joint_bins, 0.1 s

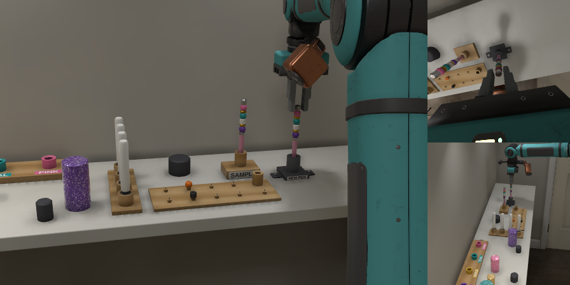R joints 9 17 82 0 81 168, 821 -122 930, 0 0 -100, 5 -100 0, 21. Camera -273 253 1256, 93 -16 -34, -16 -99 2

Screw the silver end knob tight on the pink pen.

128 128 128 128 128 93 48
